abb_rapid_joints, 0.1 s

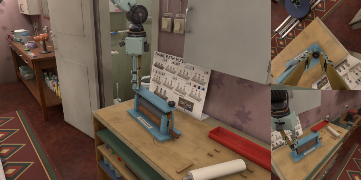R joints 19 39 94 0 46 -147, 806 -272 187, 0 0 -100, 79 62 0, 34. Torso joints 164. Base. Camera 151 -1112 591, 56 73 -38, 79 -61 0
MoveAbsJ [19.2,39.5,93.8,-0.2,46.5,-147.2], vmax, fine, tool0;
g_MoveTo 33.8;
Set_torso [164.3];
Set_base [0.0,0.0,0.0];

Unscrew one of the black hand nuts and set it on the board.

MoveAbsJ [19.2,39.4,93.9,-0.2,46.5,-147.0], vmax, fine, tool0;
g_MoveTo 45.6;
